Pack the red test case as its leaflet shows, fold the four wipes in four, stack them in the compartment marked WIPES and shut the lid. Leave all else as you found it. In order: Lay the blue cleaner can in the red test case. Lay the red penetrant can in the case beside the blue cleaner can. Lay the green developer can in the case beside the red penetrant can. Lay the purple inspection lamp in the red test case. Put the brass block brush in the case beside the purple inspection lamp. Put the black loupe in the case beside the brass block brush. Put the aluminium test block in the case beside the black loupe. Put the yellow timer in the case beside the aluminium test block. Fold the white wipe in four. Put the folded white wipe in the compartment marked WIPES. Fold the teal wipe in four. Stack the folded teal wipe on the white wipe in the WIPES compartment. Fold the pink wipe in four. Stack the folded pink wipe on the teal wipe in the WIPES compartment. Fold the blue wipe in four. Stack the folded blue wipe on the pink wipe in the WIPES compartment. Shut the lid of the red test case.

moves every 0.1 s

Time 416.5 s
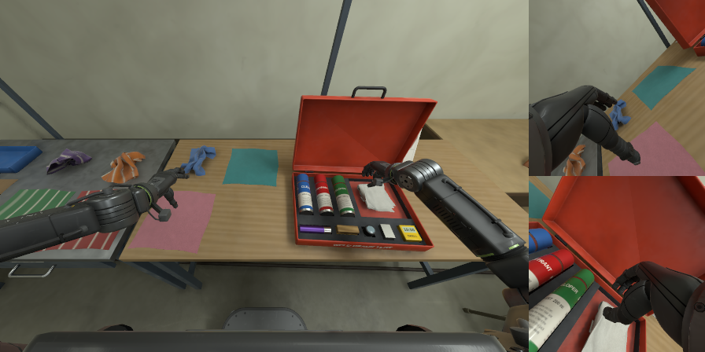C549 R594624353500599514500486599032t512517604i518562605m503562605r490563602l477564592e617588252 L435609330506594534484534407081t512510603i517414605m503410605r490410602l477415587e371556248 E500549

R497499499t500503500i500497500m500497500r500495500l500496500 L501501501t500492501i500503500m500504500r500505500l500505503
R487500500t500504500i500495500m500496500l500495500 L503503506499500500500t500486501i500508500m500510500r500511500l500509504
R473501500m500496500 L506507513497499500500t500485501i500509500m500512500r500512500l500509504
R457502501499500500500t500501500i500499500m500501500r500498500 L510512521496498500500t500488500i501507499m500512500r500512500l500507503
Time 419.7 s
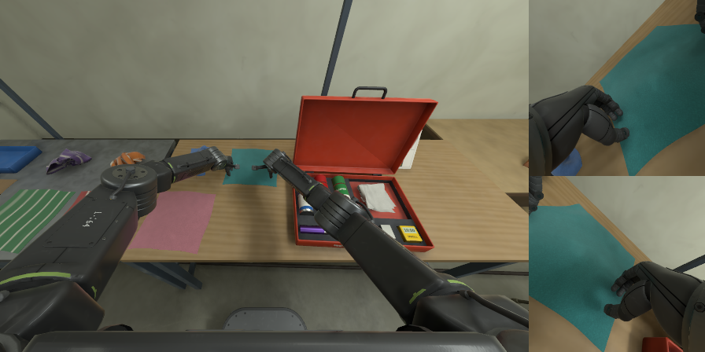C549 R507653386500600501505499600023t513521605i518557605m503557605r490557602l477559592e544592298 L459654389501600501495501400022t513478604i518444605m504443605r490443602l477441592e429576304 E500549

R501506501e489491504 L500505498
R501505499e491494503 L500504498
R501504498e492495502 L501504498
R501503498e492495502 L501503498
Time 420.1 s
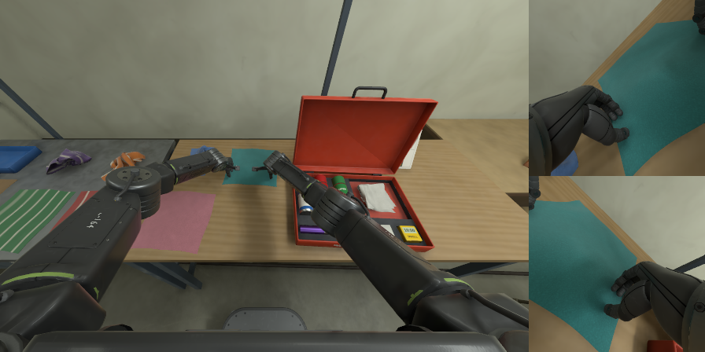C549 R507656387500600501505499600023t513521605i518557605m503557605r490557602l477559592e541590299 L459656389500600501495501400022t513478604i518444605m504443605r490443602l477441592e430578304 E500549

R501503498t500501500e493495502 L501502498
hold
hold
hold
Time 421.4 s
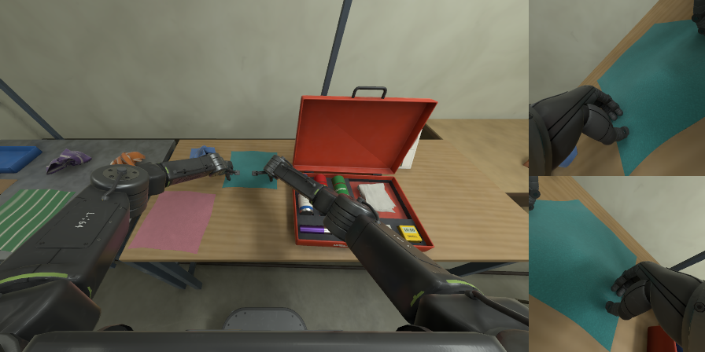C549 R507656381500600502505498600018t513526604i518557605m503557605r490557602l477559592e549594298 L459656383500600502495502400020t513476604i518444605m504443605r490443602l477441592e424575303 E500549

R502502466t500494500 L501502465
R502502464499499500500t500493501 L501502464t500505501
R502502463t500494501i500501500 L501502463t500505501e477497491
R502502463t500501500i500499500r500495500l500495500 L501502462499499500500e478498490
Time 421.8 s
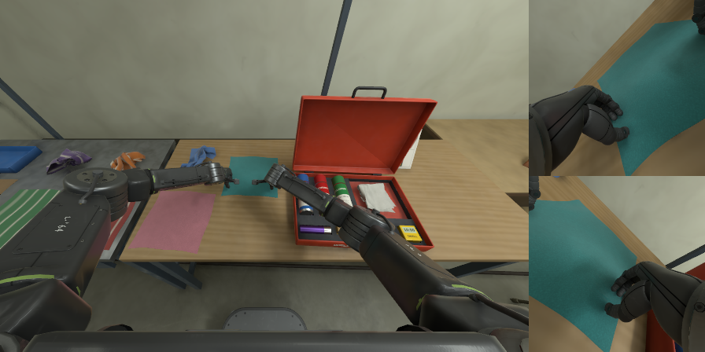C549 R508656370500600502504498600021t513523604i518557605m503556605r490557602l477559592e559600293 L460656372500600502496502400021t513477604i518444605m504443605r490443602l477441592e415574300 E500549

R502502463t500507499i500497500m500499500 L501502462t499506501e479499489
R502501463t501510498i500495499m500498499 L501502462e480502488
R502501463500499500500i500495499 L501502462500499500500e481501488
R502501463t499493502i500502501m500501501r500505500l500504500e519508487 L501502463e483503488
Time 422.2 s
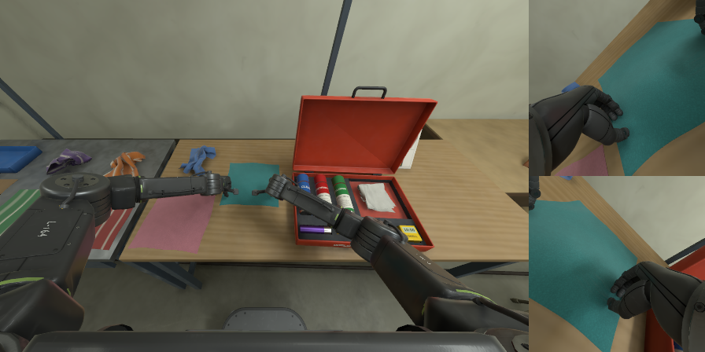C549 R508656359500600502503498600009t514532602i518553604m504555604r490552602l477554592e567604288 L460656360500600502497502400022t513478604i518444605m504443605r490443602l477441592e408574296 E500549

R502501464 L501502462e484503488
R501501464i500504501 L501502462
R501502464t500494501 L501502462t500505501
R502502464499499499500t500493501i500503500m500501500l500501500 L501502462
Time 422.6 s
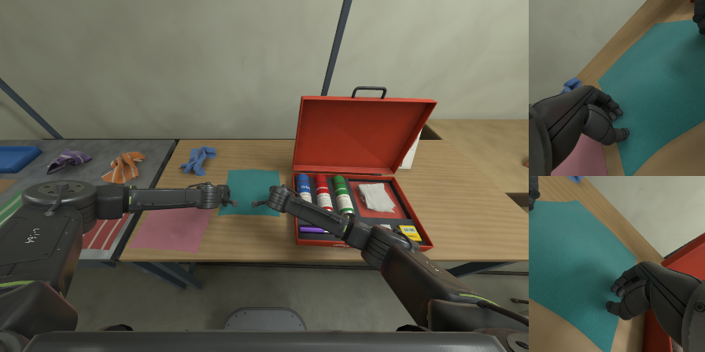C549 R508656348499600502503498600017t513526604i518556605m504556605r490557602l477558592e572607284 L460656349500600502497502400022t512478605i518444605m504443605r490443602l477441592e402575292 E500549

R502502464t500492501 L501502463500499500500
R502502463t500492501 L501502463
R502501463t499492502i500502501m500502501 L500502463e490503490
R502501463t499492502e513505487 L501502462
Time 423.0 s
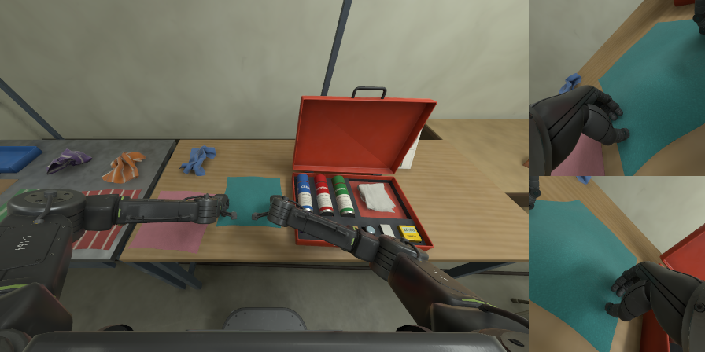C549 R509656337500600502502498600021t513523604i518558606m504557605r490557602l477559592e576609279 L460656337500600502498502400023t512479605i518444605m504443605r490443602l477441592e398576288 E500549

R500501464499499500500t499492502e516490504 L501502462499499500500
R499501464i500499500m499500500e519466528 L501502462
R500502464499499500500m500499500e515446546 L501502463
R503502464i500498499e506437551 L501502463t500504501
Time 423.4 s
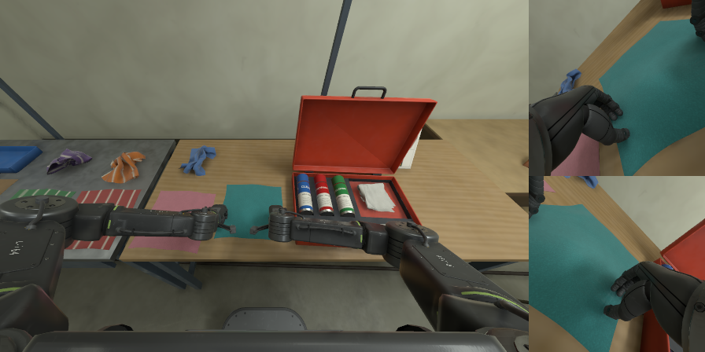C549 R507656325499600502501498600025t512520605i518558606m503557606r490557602l477559592e581602285 L461656326500600501499501400023t512479605i518444605m504443605r490443602l477441592e395577285 E500549

R505503464t501496500e495436549 L501502462
R506503463t501497500e483439545 L500502462500499500500t500504500
R506503464499500499500e473443540 L501502462t500504500
R505502465e464448535 L501502463
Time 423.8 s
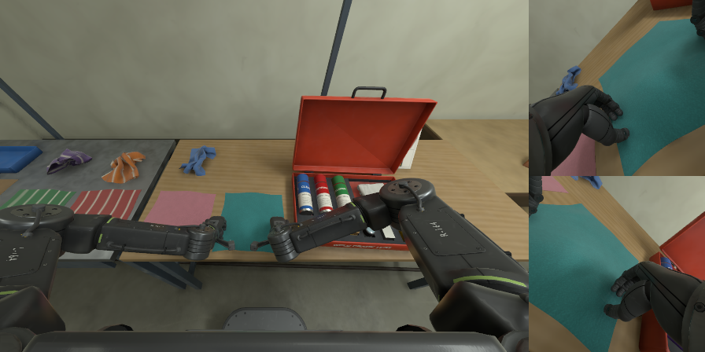C549 R508656314499600502500498600022t513521605i518556605m503556606r490557602l477559592e578582300 L461656314500600501499501400023t512479604i518444605m504443605r490443602l477441592e393579282 E500549

R505502467t500496500e459453529 L501502466
R505502470m500500499e457462522 L500502469
R504502475t500497500e459471515 L501502474
R503502480m500501500e466479510 L501502478
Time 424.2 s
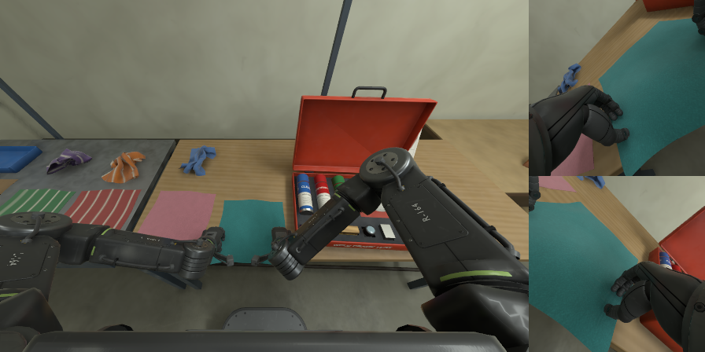C549 R510656305499600502500498600022t513522604i518556605m504556605r490557602l477559592e565569308 L461656305500600501500501400022t512478604i518444605m504444605r490443602l477441592e392581279 E500549

R502502486500499499500e475486506 L501502485t501503501
hold
Rt499497501 L500502495m499500500
hold
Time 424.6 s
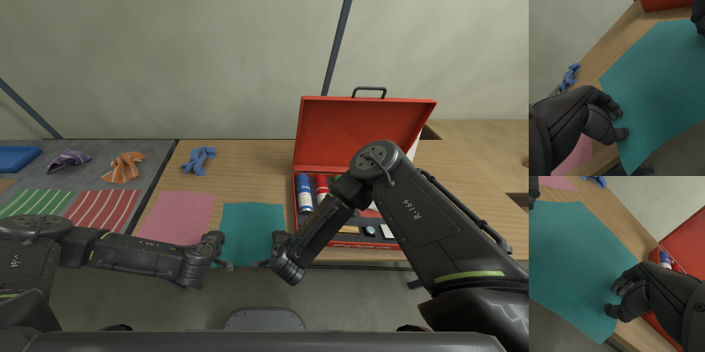C549 R510656303500600502500498600022t513522604i518557605m504557605r490557602l477559592e559565309 L462656302501600501499501400021t513477604i518444605m503444605r490443602l477441592e392582278 E500549

Lt500504501
Rm500499500
Lt500505501m500499500
Rt499496501
R501501498t499496502 L500501499
R501498498 L500498499m501500500
R501495498e499495501 L500495499t500506501
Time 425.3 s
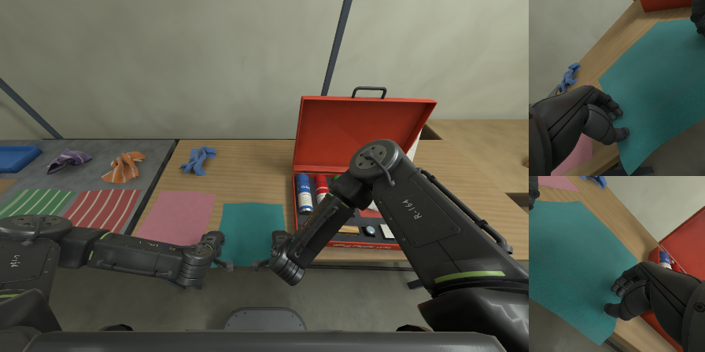C549 R510656303500600501500499600022t513522605i518557605m504556605r490557602l477559592e559565309 L461656302500600501499501400022t513478605i518443605m503443605r490443602l477441592e391582278 E500549

R501491498t499496501e498490502 L500491499
R501488498t500500499e496487502 L500487499t499500500
R501487498t500502499m500501500e497486502 L501487498t500497499
R500489498t500503499e499488502 L501489499t500496499
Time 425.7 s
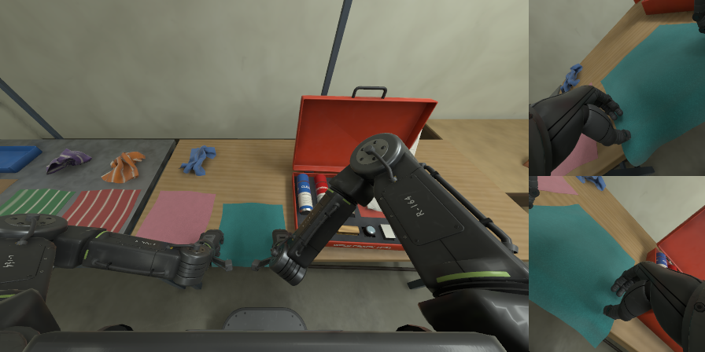C549 R510652302500600501500499600024t512520605i518557605m504556605r490557602l477559592e558561310 L461652302501600501500501400025t512481605i518443605m504443605r490443602l477441592e390580277 E500549

Re499493501 L501493499
hold
hold
hold
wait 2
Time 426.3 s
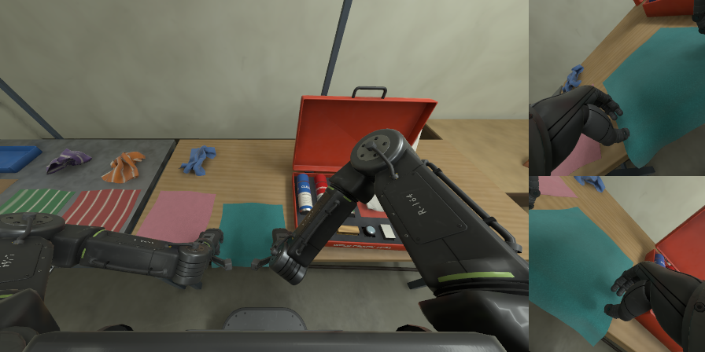C549 R510651302500600501500499600022t512522605i518557605m504557605r490557602l477559592e558559310 L461651302500600501500501400023t513478604i518443605m504443605r490443602l477441592e390580278 E500549

hold
R502500500
hold
hold
R501500499
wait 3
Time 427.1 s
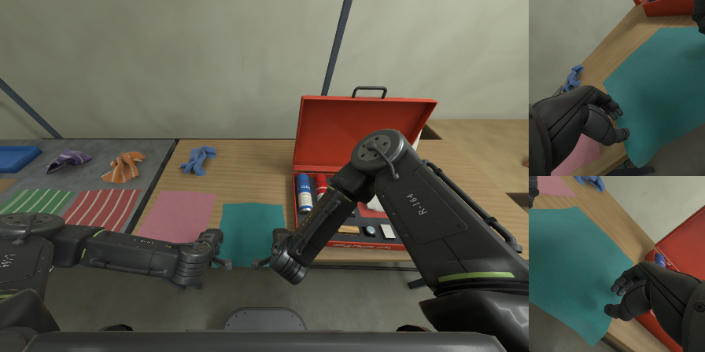C549 R510651302500600501500499600022t512522605i518557605m504557605r490557602l477559592e558559310 L461651302500600501500501400023t513478604i518443605m504443605r490443602l477441592e390580278 E500549

R501500500 L501500500 B499500500
R502500502 L502500502 B498501500
R502499503 L502499504 B496502500
R503499505 L503499505 B495502500
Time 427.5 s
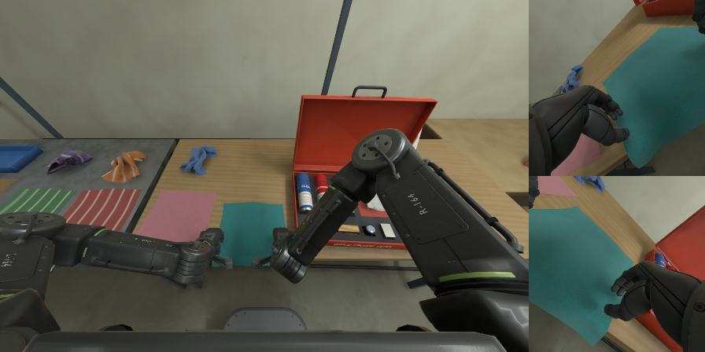C549 R510651303500600501500499600022t512522605i518557605m504557605r490557602l477559592e558559310 L462651303500600501500501400023t513478604i518443605m504443605r490443602l477441592e390580278 E500549

R503499507 L503499507 B493502500
R504499509 L504499508 B492502500
R505500510 L505499510 B491503500
R505500512e505493500 L505499512 B490504500
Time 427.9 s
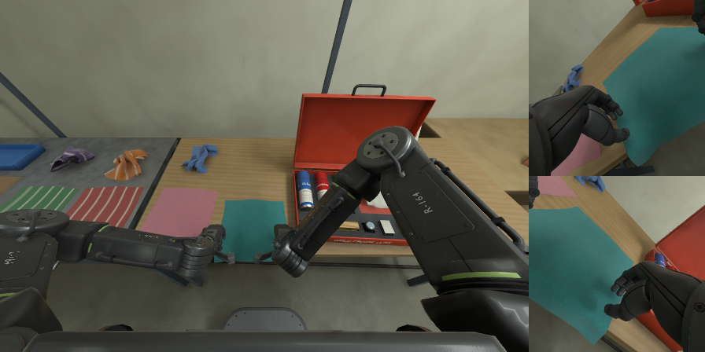C549 R511651306500600501499499600022t512522605i518557605m504557605r490557602l477559592e560558310 L463651306500600501500501400023t513478604i518443605m504443605r490443602l477441592e391580280 E500549

R506500514e504491500 L505500514 B489504500
R506499515e505490500 L505500515 B488504500
R506499515e508491500 L507499516 B487505500
R507499517 L507499517 B486505500
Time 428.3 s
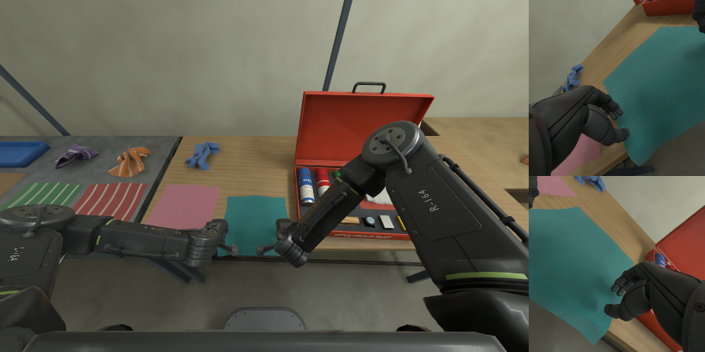C549 R513651311500600501500499600022t512522605i518557605m504557605r490557602l477559592e562555310 L465651311500600501500501400023t513478604i518443605m504443605r490443602l477441592e394579282 E500549

R507499517 L507499518 B485505500
R508499518 L507499518 B485505501
R508500519 L508499519 B484505501
R508500520 L508499520 B484505500
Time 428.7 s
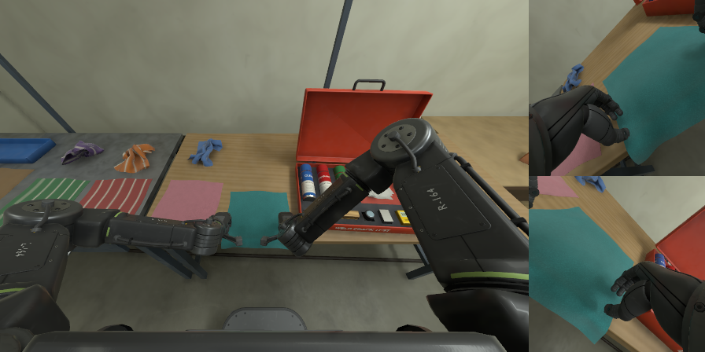C549 R516651318500600501500499600022t512522605i518557605m504557605r490557602l477559592e565553310 L467651317500600501500501400023t513478604i518443605m504443605r490443602l477441592e396579285 E500549

R508500520e506493499 L508499520 B484506500
R508499520e504494499 L508499520 B484506500
R507499520e505494499 L508499520 B484506500
R507499520e506494499 L507499520 B485505500
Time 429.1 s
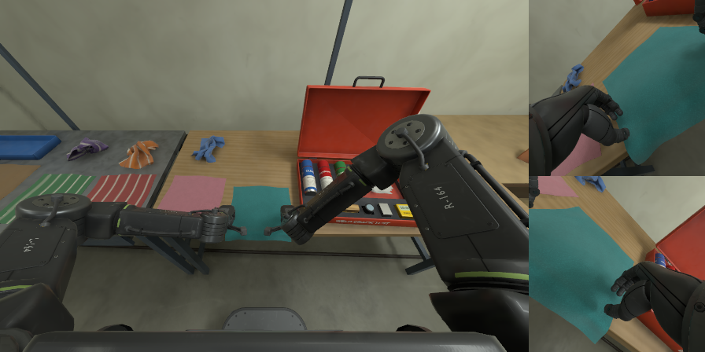C549 R518651325500600501500499600022t512522605i518557605m504557605r490557602l477559592e567551310 L469651324500600501500501400023t513478604i518443605m504443605r490443602l477441592e399579288 E500549

R508499519e504495499 L508499519 B485505500
R508499519 L508499519e511496511 B485505500
R508499518 L507499518 B486505500
R507499517500501500500 L506499517 B487505500
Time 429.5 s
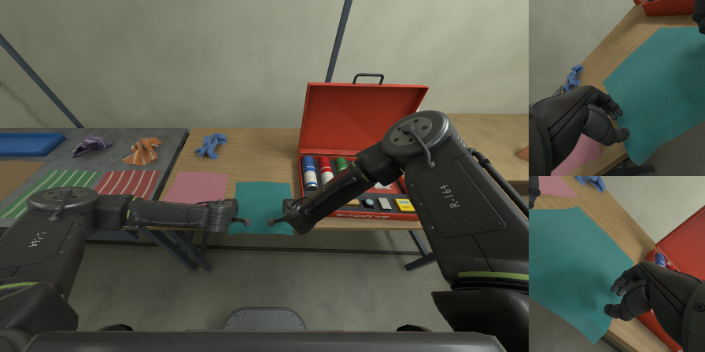C549 R520651331500600501499499600022t512522605i518557605m504557605r490557602l477559592e569550309 L472651331500600501499501400023t513478604i518443605m504443605r490443602l477441592e403578291 E500549

R506500516 L506500516 B487505500
R506500515 L506500515 B488504500
R505499513 L506499513 B489503500
R505499512 L505499512 B491503500
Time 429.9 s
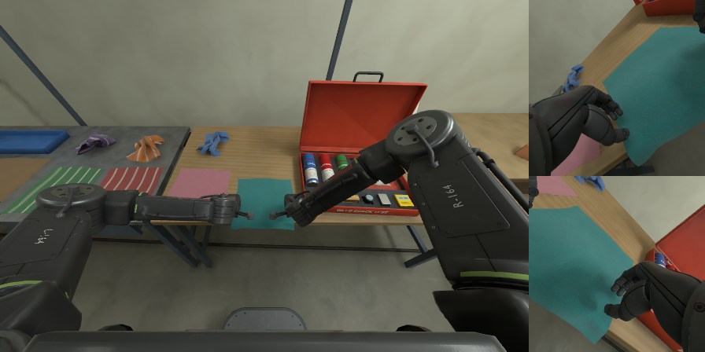C549 R522651336500600501500499600022t512522605i518557605m504557605r490557602l477559592e570549309 L473651336500600501500501400023t513478604i518443605m504443605r490443602l477441592e405578293 E500549

R505499511 L505499511 B492503500
R504499509 L503499509 B493503501
R503499507 L503499507 B494502501
R502499505 L502499504 B496501500
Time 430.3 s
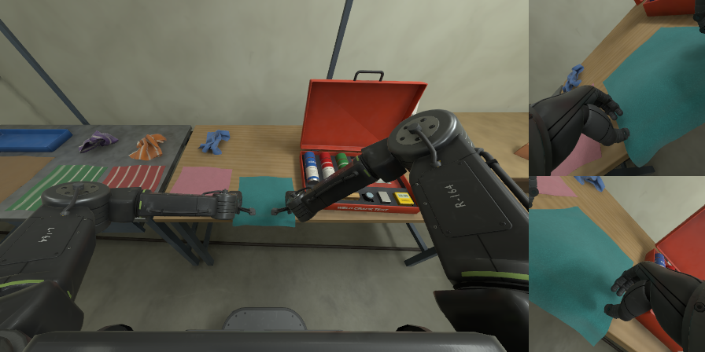C549 R523651339500600501500499600022t512522605i518557605m504557605r490557602l477559592e571549308 L475651339500600501500501400023t513478604i518443605m504443605r490443602l477441592e407578294 E500549

R502500503 L502500503 B497501499
L502500502
R501500500
hold
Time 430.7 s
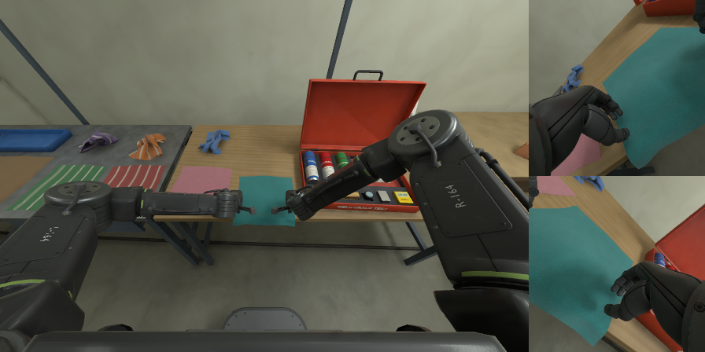C549 R524651340500600501500499600022t512522605i518557605m504557605r490557602l477559592e571549308 L475651340500600501500501400023t513478604i518443605m504443605r490443602l477441592e407578294 E500549

hold
hold
R501498495504499500500t500499500i500501500m500501500r500501500l500501500 L500498495504501500500t500501500i500498500m500498500r500498500l500498500
R501496491508498500500t500494500i500507500m500506500r500507500l500507500e511511498 L500496491508501500500t500507500i500493500m500493500r500492500l500492500
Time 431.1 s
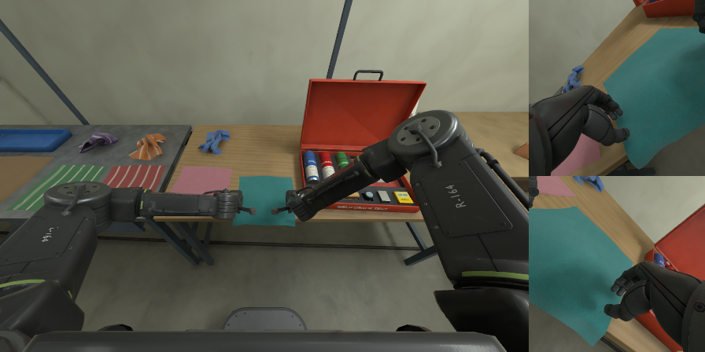C549 R524651340500600502500498600023t512522605i518557605m504557605r490558602l477559592e571549308 L475651339500600502499502400023t513479604i518443605m504443605r490443602l477441592e407578294 E500549

R501495486513497501500t500488500i500512500m500512500r500511500l500512500e518518495 L500494486513502500500t500512500i500487500m500488500r500488500l500490500e497503496
R500493482516497501500t500487499i500513500m500513500r500512500l500512500e522525493 L500493482516503499500t500513500i500488500m500488500r500488500l501490500e490509489
R501492480519496501500e523530491 L499492480519504499500i500492500r500492500e489513486
R501491479520496501500t500495500l500504500e522532490 L499492479520504499500l500496500e489515485
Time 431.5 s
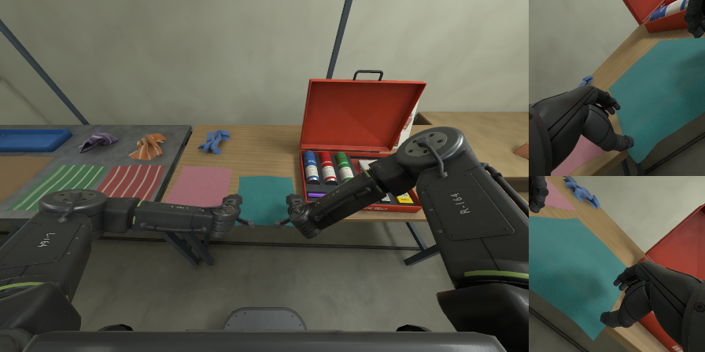C549 R524649335499598521496479598050t512508604i518571605m503571605r490571603l477573592e577556306 L475648334501598521496521402051t513492604i518429605m504429605r490429602l478428592e404580291 E500549

R501492481518497502500e518529490 L499493481518503499500l499497500
R494496480514496503500r500501500e519537486 L500494484515502499500
R485498480511495505500e540569462 L501496486512502499500
R498498486513498502500e556589435 L500497487512502500500l500499499e496515487
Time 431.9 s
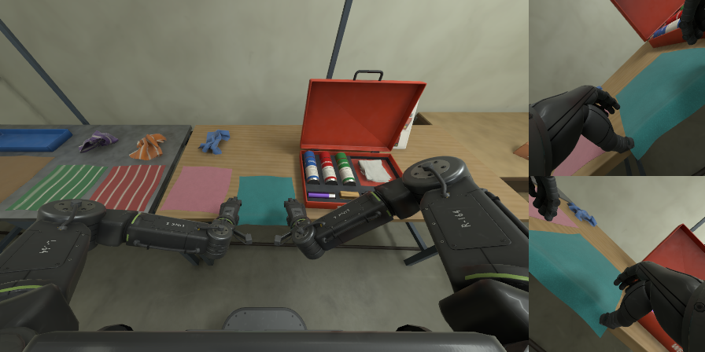C549 R520647329494594535492465593052t512506605i518571605m503572605r490572603l477574592e585568301 L475646330503593537494537407052t513493604i518429605m504429605r490428602l476426592e402584287 E500549

R510498488517500500500e549582430 L500500483515502499500e495524480
R517500486521501499500e532563437 L501502479518501499500l501500500e495533470
R511505480522501500500e516552445 L500505476521501498500l500501500e496541461
R504508477523500501500e507547448 L499509476522500498500e498543455
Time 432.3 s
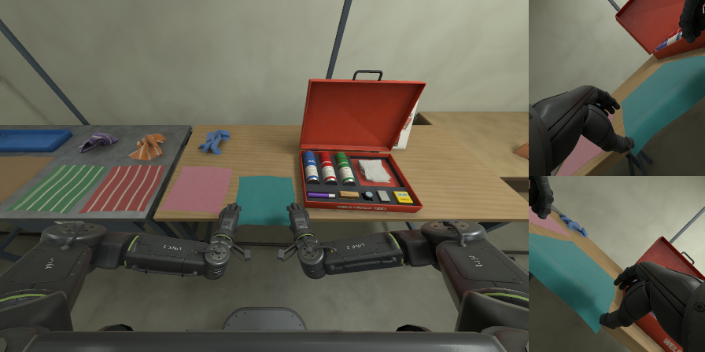C549 R523647325495584554493446584052t512507605i518571605m504572605r490572603l477574592e597592281 L475647325505584555493555417052t513493604i518429605m504429605r490428602l477426592e400593279 E500549

R502510476523500501500e501543450 L498511476522500498500e500541453
R501512477523500502500e497538453 L499512476522500498500e504537455
R501514479522500502500e493534458 L500513479522500499500e507532459
R501516484522500502500e488531463 L500516485522500499500e512529464
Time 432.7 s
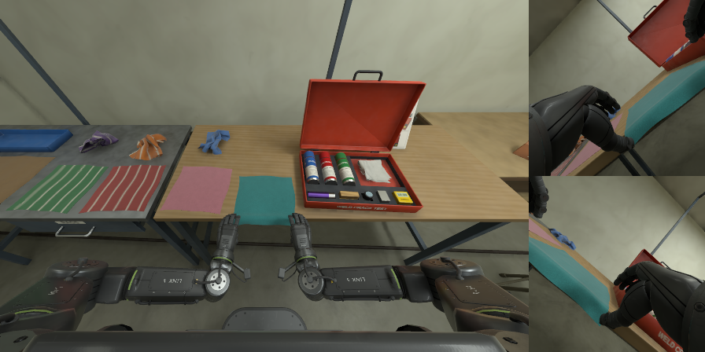C549 R524650320494570571494429570052t512507605i518571605m504572605r490572603l477574592e597605266 L475649319506570571494572430052t513493604i518429605m504429605r490428602l477427592e401606265 E500549

R500518491522500502500e484528469 L500518492522500498500e516527470
R500520498521500502500e480526475 L500520498521500498500e520525475
R500519503519500502500e478523481 L500519503519500498500e521522481
R500516507516500501500e479518486 L500516507515500499500e520518486
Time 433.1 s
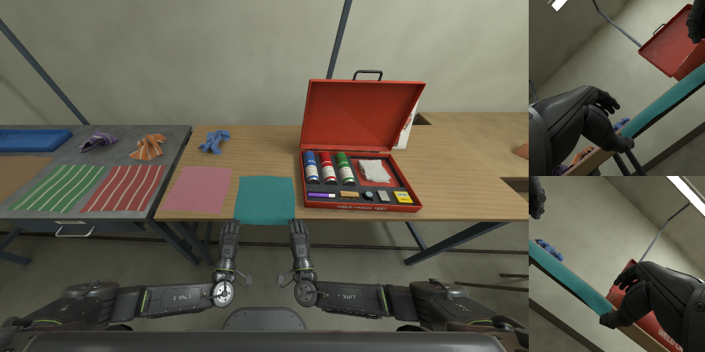C549 R524656319492549587496413549052t512507605i518571605m504572605r490572603l477574592e592614257 L475656319507549587496587452052t513493604i518429605m504429605r490428602l477427592e407614256 E500549

R500511510e483513491 L500511510510501500500e516512492
R500507513506500500500e488508495 L500507513506500500500e511507496
R500504514e492505498 L500503515e508505499
R500502516e494503500 L499502515e506503500
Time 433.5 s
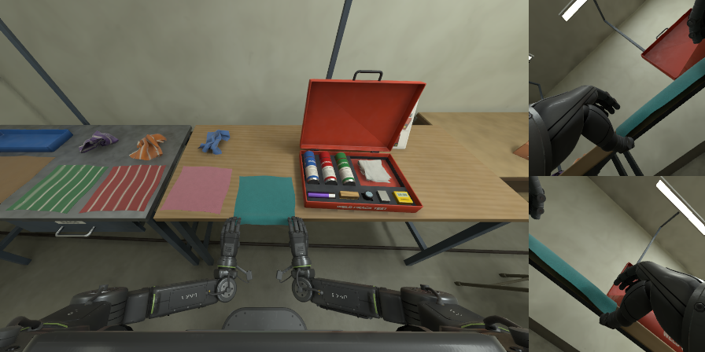C549 R524658324492542590496409542052t512507605i518571605m504572605r490572603l477574592e587617254 L475658324508542590496591458052t513493604i518429605m504429605r490428602l477427592e411617254 E500549

R500500516e495502501 L500500515e505502500
R500500515e495502500 L500500514e504502500
R500500513e496502499 L500500513e504502499
R500500509e496502498 L500500510e503502498
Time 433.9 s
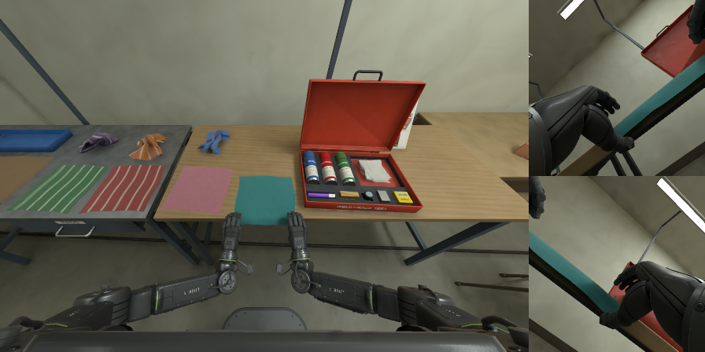C549 R524658329492542590496409542052t512507605i518571605m504572605r490572603l477574592e585618254 L475658328507542590496591458052t513493604i518429605m504429605r490428602l477427592e413618254 E500549

hold
L500499502
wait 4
R500499500
R499499500 L499500499
hold
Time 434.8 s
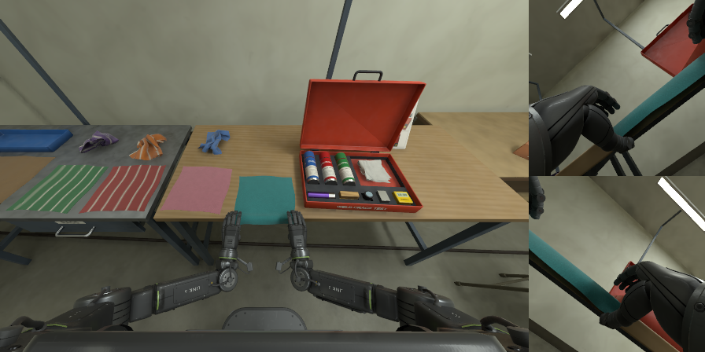C549 R524658330492542590496409542052t512507605i518571605m504572605r490572603l477574592e585619254 L474658329507542590496591458052t513493604i518429605m504429605r490428602l477427592e414619254 E500549

hold
hold
R500501498 L500499499
R500503498e497503495 Le500502495
R500506498e496505493 L500499500
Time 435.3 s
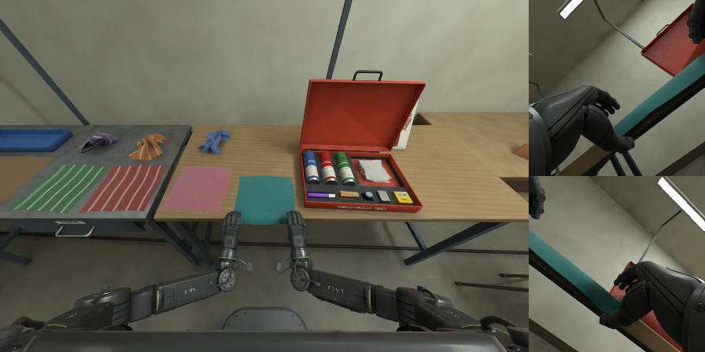C549 R524659330492542590496409542052t512507605i518571605m504572605r490572603l477574592e584619254 L474658329507542590496591458052t513493604i518429605m504429605r490428602l477427592e414619253 E500549

R500507498e494505492 Le502503492
R500507498e494505493 L500499501
R500506499e494504493 Le503503492
R500504501e495504494 L500500502
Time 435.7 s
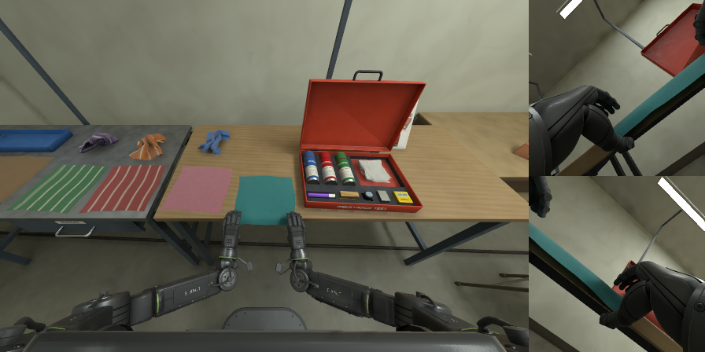C549 R524661330492542590496409542052t512507605i518571605m504572605r490572603l477574592e582621251 L474658330507542590496591458052t513493604i518429605m504429605r490428602l477427592e414620251 E500549

R500502503e496503495 Le503503493
R501501504 L500500501
R501500504
hold
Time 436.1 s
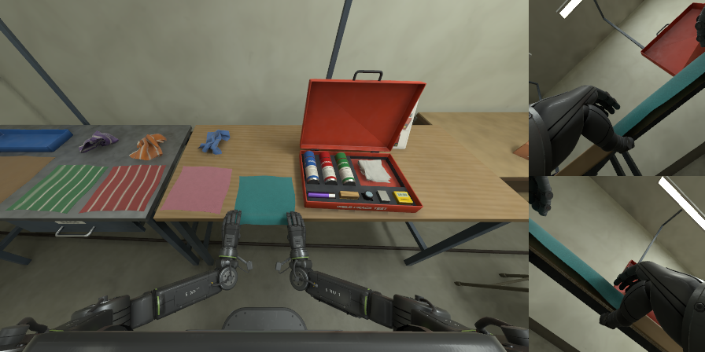C549 R524662331492542590496409542052t512507605i518571605m504572605r490572603l477574592e581621250 L474658331507542590496591458052t513493604i518429605m504429605r490428602l477427592e415620250 E500549

hold
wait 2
R500499500 L500499500
R500499502 L500499501
R500497502 L500499502
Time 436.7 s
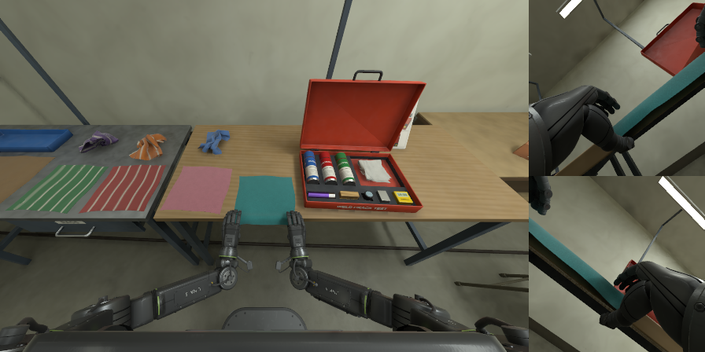C549 R524662332492542590496409542052t512507605i518571605m504572605r490572603l477574592e581621251 L474658331507542590496591458052t513493604i518429605m504429605r490428602l477427592e415620250 E500549

R499495502 L500498503
R499492501 L501496502
R500490500 L501494501
R500488500 L501492500
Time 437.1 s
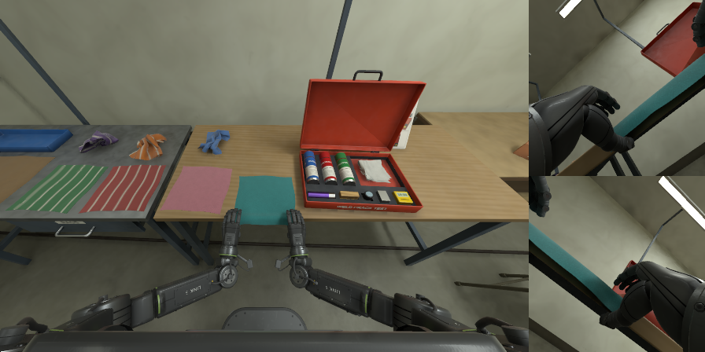C549 R524660332492542590496409542052t512507605i518571605m504572605r490572603l477574592e582621251 L475657332507542590496591458052t513493604i518429605m504429605r490428602l477427592e415620250 E500549

R500486499 L500490499
R500486499 L500489499
R500486499 L500490498
R500487498 L500490497
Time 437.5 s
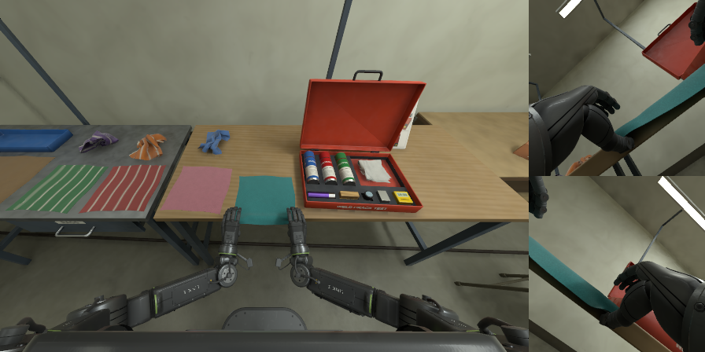C549 R524656332492542590496409542052t512507605i518571605m504572605r490572603l477574592e584620250 L475654332507542590496591458052t513493604i518429605m504429605r490428602l477427592e413620250 E500549

R500488497 L500491497
R499489497 L500492497
R499491497t500502500i500497500m500497500r500498500l500498500 L500494498t500497500i500502500m500503500r500503500l500504500
R500495497t500504500i500494500m500495500r500496500l500495500 L500497498t500494500i500505500m500505500r500505500l500506500
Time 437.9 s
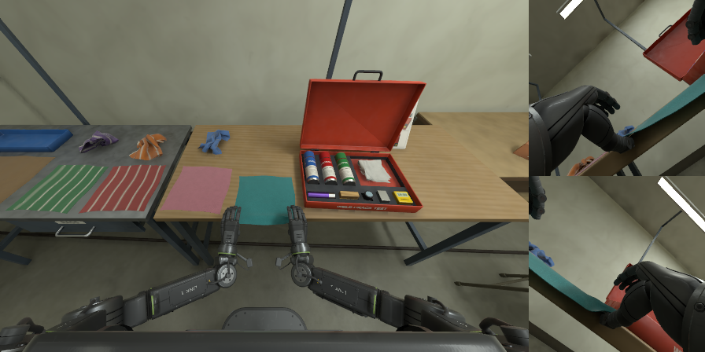C549 R524652332492542590496409542052t512507605i518571605m504572605r490572603l477574592e586619250 L475652331507542590496591458052t513493604i518429605m504429605r490428602l477427592e412619249 E500549

R500499497m500495500r500495500 L500499498r500505500l500506500
R501502497t500504500i500495500m500495500r500495500l500496500 L500502497t500495500i500505500m500505500r500505500l500506500
R500503498t500504500i500495500m500495500r500495500l500496500 L500503497t500496500i500505500m500505500r500505500l500506500
R500503498t500504500i500495500m500495500r500495500l500496500 L500503497t500496500i500505500m500505500r500505500l500506500
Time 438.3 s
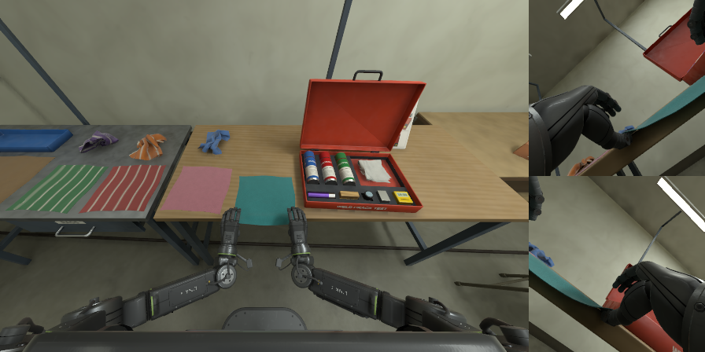C549 R524652331492542590496409542041t512511605i518565605m504565605r490566603l477568592e586619249 L475652331507542590496591458040t513487604i518434605m504435605r490434602l477435592e412619249 E500549

R500503498t500504500i500495500m500495500r500494500l500496500 L500503497t500496500i500505500m500505500r500505500l500506500
R500503497t500504500i500496500m500495500r500494500l500496500 L500503498t500496500i500506500m500505500r500505500l500505500
R500503497t500505500i500496500m500495500r500494500l500496500 L500503498t500496500i500506500m500505500r500505500l500505500
R500503497t500505500i500496500m500495500r500494500l500496500 L500503498t500496500i500506500m500505500r500505500l500505500
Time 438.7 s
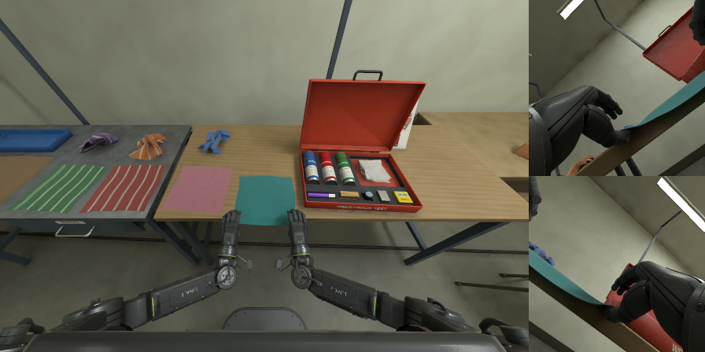C549 R524653330492542590496409542029t512516605i518558605m504558605r490558603l477562592e586620249 L475653330507542590496591458027t513482604i518442606m504442605r490442602l476443592e413619249 E500549

R500503497t500505500i500496500m500495500r500494500l500495500 L500503497t500496500i500506500m500505500r500505500l501505500
R500503497t500505500i500496500m500495500r500494500l500495500 L500503497t500496500i500506500m500505500r500505500l501505500
R500503498t500506500i500496500m500495500r500494499l500495500 L500503497t500495500i500506500m500505500r500505500l500505500
R500503498t500506500i500496500m500495500r500494499l500494500 L500503498t500495500i500506500m500505500r500505500l500505500
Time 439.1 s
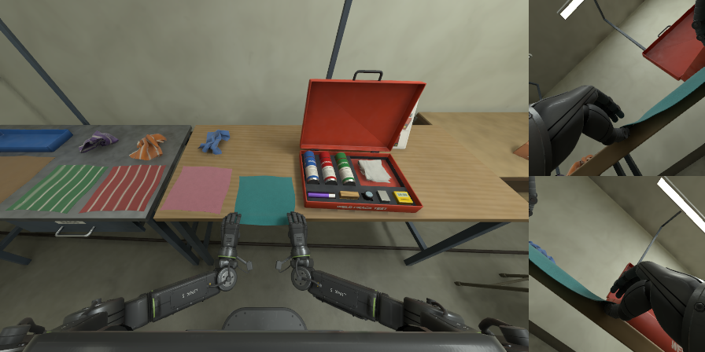C549 R524655330492542590496409542017t513523605i518553605m504552605r490551602l476556592e585620249 L475654329507542590496591458016t513477604i518450606m504448605r490448602l477450592e413620248 E500549

R500503498t500506500i500495500m500495500r500494500l500494500 L500503498t500495500i500506500m500505500r500505500l500505500
R500503497t500506500i500495500m500495500l501494500 L500503498t500495500i500507500m500505500r500505500l500505500
R501503497t500506500i500495500m500495500r500495500l501494500 L500503497t500495500i500507499m500505500r500505500l500505500
R501504497t500506500i500495500m500495500r500494500l500494500 L499503497t499495500i500506498m500505500r500505500l500505500
